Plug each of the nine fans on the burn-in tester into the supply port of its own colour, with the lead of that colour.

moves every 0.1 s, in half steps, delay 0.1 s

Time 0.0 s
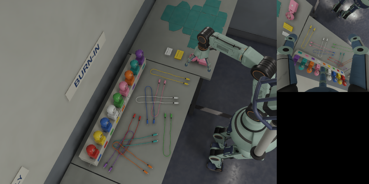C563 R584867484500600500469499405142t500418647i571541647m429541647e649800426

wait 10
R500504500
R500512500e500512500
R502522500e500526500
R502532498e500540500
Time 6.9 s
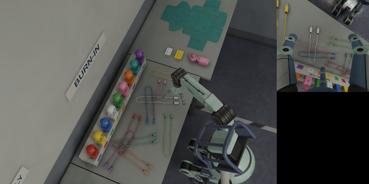C563 R551924458500600500460500408142t500418647i571541647m429541647e607859391

R488506521508500497500t500512500i490494500m510494500
R483512530510500497500t500511500i490495500m510495500
R480516536513500495500t500507499i491495499m509495499
R478518538515500493500t500506500i491495500m509495500
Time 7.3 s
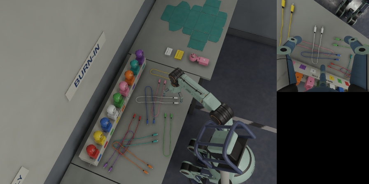C563 R547927465503600508460509409117t500432647i557533647m443533647e604860394

R478522538515500493500t500505500i491494500m509494500
R478522538515500495500t500506500i490494500m510494500
R478522540515498495500t500507500i490494500m510494500
R480524536515498495500t500508500i490494500m510495500
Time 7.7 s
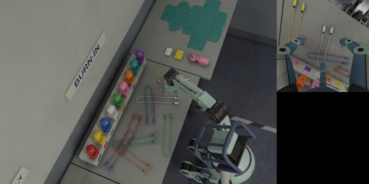C563 R542932473508598519462520410095t500440647i546526647m454526647e599863399

R480526536517498496500t500508500i490494499m510494499
R480524536517498496500t500508500i490494495m510494495
R480524536515498495500t500508500i490494491m510494491
R480526536515498495500t500508500i488494487m512493487
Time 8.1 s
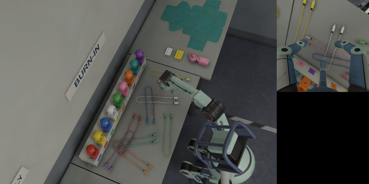C563 R538937481511595529464531412068t500450647i533519641m467519641e594865403

R480528536515498495500t500511495i490494490m510494490
R480528536515498495500t500512492i490495494m510495494
R480528536515496495500t500512489i491495498m509495498
R480528534515496495500t500513490i495497500m505497500
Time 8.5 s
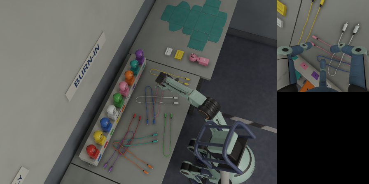C563 R534942489513592538466540415044t500463639i523513633m477513633e589869407

R480530534515496495500t500510493i496497500m505497500
R482530534513496495500t500508497i496498500m504498500
R482530534512496497500t500505499
R481532532512496497500t500505500
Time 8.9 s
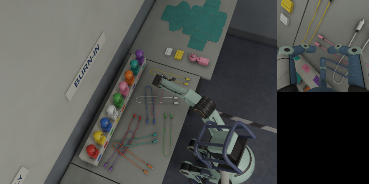C563 R530950497515586548471550419028t500474633i517510633m483510633e584873411

R483532530512494497500t500505500i499499500
R483536532512494497500t500503499i499499499m501499499
R485536531510494497500t500505498i495496497m506496497
R485538529511494495500t500501499i498499499m502498499
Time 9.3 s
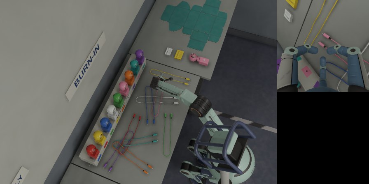C563 R527956503515582555475556421023t500479632i516509632m484509632e580878414

R487540525508494497500t500504498i494497497m505497497
R490536517504496496500t500501501i503502501m497502501
R495530512i503502502
R497518506i504502502
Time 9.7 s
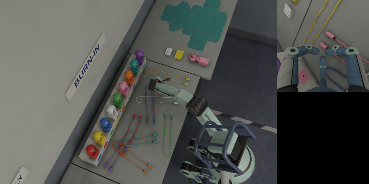C563 R525965508516580558479560423021t500481632i516509632m484509632e576882418

R500506502
hold
hold
hold
Rm500500501
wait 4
R500504502
R502508504500498500500
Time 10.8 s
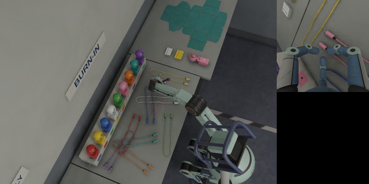C563 R525965508516580558479560423022t500481632i517510632m483510633e576883418

R502510504500496498500
R504510504
R502512504500498500500
R502512504500498500500
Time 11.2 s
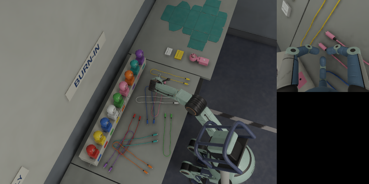C563 R525967509515580558481560423022t500481632i517510632m483510633e575883419

R502510504500498500500
R503510506
R501508506
R500508504
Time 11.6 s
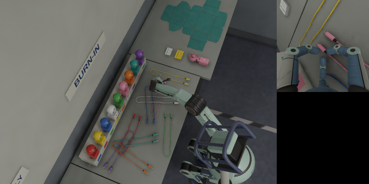C563 R525970510515580559481560422022t500481632i517510632m483510633e575884420

R500508502
R500508500
R500508500
R500508500
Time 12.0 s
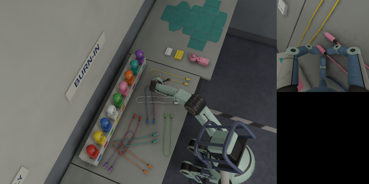C563 R525971510514580559481560422022t500481632i517509632m483510633e575884420

R500508500
R500500500
R502498502
Rm499502500
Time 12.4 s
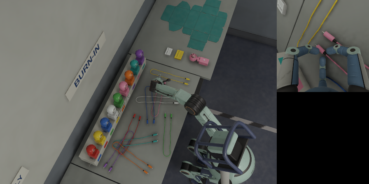C563 R525971510514580559481560422022t500481632i517509632m484509633e575884420

R500500500
hold
hold
hold
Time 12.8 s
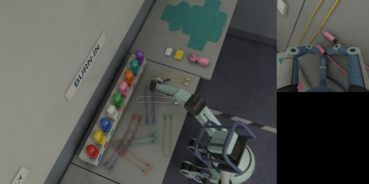C563 R525971510514580559481560422022t500481632i517509632m483510632e575884420

hold
R500498500
R502496500500498500500t500505500i496498500m504498500
R502500500
R500506500i496498500
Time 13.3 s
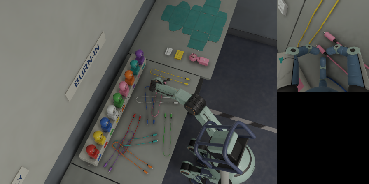C563 R526971510514580559482560422017t500484632i514508632m485509632e575884420

R498508500t500504500i496498500m504497500
R500504500t500504500i496498500m504498500
Rt500504500i496498500m504498500
Rt500504500i496498500m504498500
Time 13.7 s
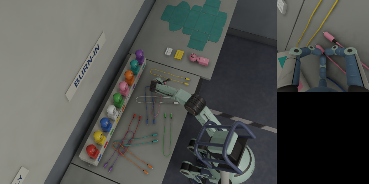C563 R526972510514580559482560422009t500488632i511506632m489506632e575884420

Rt500499500i496498500m504498500
R500502500t500501499i498499498m502499498
R500500502t500503498i495497496m505498496
R500498502t500504498
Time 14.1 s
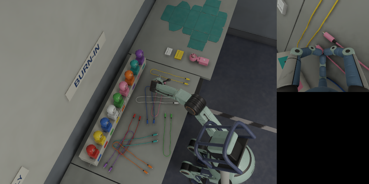C563 R526972510514580559482560422006t500489632i509505633m490505633e575884420

R500494500i494497495m506497495
R500490500i493496495
R500484500t500502499i492496494m507496494
R500478500t500504498i492496494m508496494
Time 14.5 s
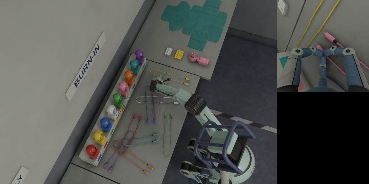C563 R526970510514580559482560422003t500492630i509504632m490504632e575884420

R500474500i491496494m509496494
R500472500t500504498m510496494
R500478500t500504498i490495493m510496493
R500484500t500505498i489495492m511495492
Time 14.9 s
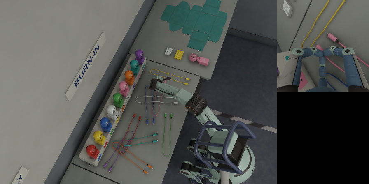C563 R526964510514580559482560422002t500493630i509504632m491504632e577882419

Rt500505497i488495491m512495491
Rt500506497i487494490m513494491
hold
hold
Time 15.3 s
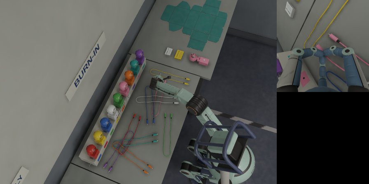C563 R526963510514580559482560422001t500494630i509504633m491504633e577882418

hold
R500468496502498504500t500506496i486493489m514494489
R499434492505496507500
R500408482510490505500
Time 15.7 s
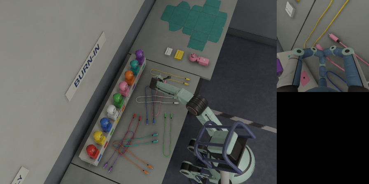C563 R525956510511579560482561423001t500494630i509504633m491504633e579878416

R496402476514482503500
R495400469514478503500
R496402463514476503500
R496402459514476501500
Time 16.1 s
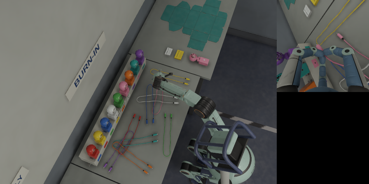C563 R524937504500573568490568427001t500494630i509504633m491504633e589868405

R494402457516476502500
R492402457518474502500
R492404457518474502500
R493406455518474504500
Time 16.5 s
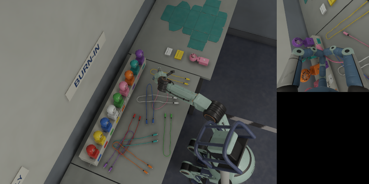C563 R522913494484563576503577437001t500494630i509504633m491504633e601861394

R493406455518474504500
R495402455520476504500
R495404455520476502500
R493406455520476502500
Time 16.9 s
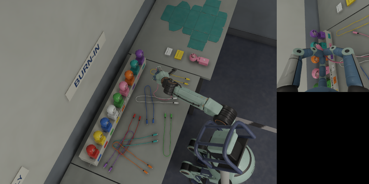C563 R520891484467551580512586450001t500494630i509504633m491504633e613857385

R492406457522478504500
R492406457521478506500
R492406459521480506500
R494402459523480506500
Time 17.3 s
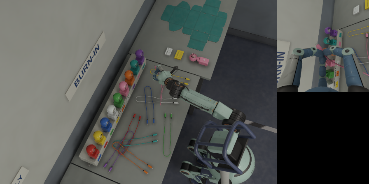C563 R518870475453536580516593467001t500494630i509504633m491504633e622856380

R494404461521482506500
R494404463521484508500
R493402465523484508500
R493400465523484508500
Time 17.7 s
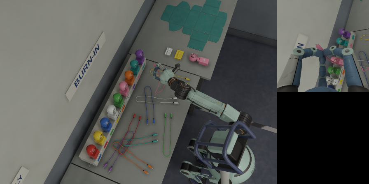C563 R516851468442522579514598483001t500494630i509504633m491504633e628855377

R493402467521486510500
R495400469521488512500
R497400472521490512500
R496398476521492512500
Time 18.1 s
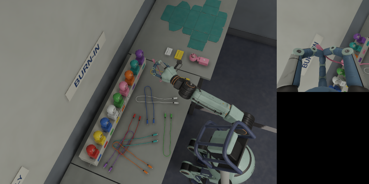C563 R515829460434505575508600500001t500494630i509504633m491504633e630855378

R494398479519492514500
R494400481516492516500
R498398484516494518500
R499396488514496522500
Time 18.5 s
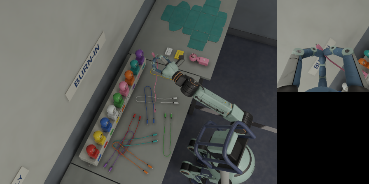C563 R514803455430486570495599514001t500494630i509504633m491504633e626855380

R499396490512498523500
R498410496510498521500
R498428498508498517500
R500458500505500511500
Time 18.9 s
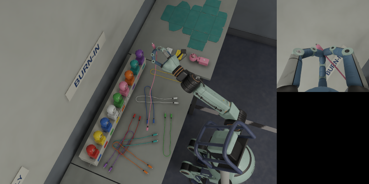C563 R514783454432472568481596521001t500494630i509504633m491504633e618856384

hold
hold
hold
hold
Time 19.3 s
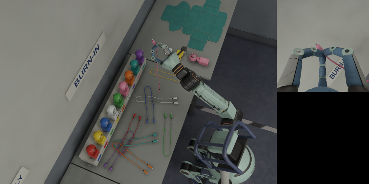C563 R514781454433470568479595522001t500494630i509504633m491504633e617856385

hold
hold
hold
hold
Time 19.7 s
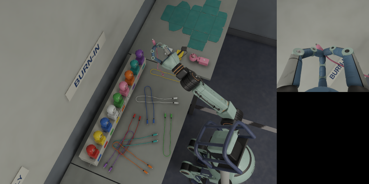C563 R514781454433470568479595522001t500494630i509504633m491504633e617856385

hold
hold
hold
hold
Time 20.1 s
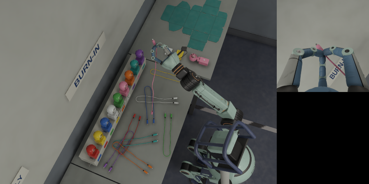C563 R514781454433470568479595522001t500494630i509504633m491504633e617856385

hold
hold
hold
hold
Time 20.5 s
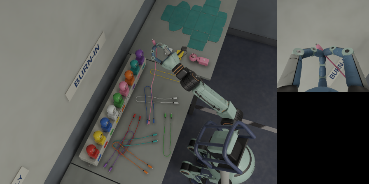C563 R514781454433470568479595522001t500494630i509504633m491504633e617856385

hold
hold
hold
hold
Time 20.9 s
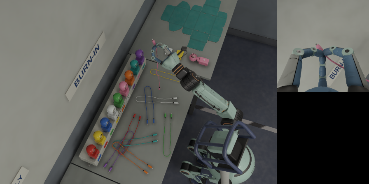C563 R514781454433470568479595522001t500494630i509504633m491504633e617856385

hold
hold
hold
hold
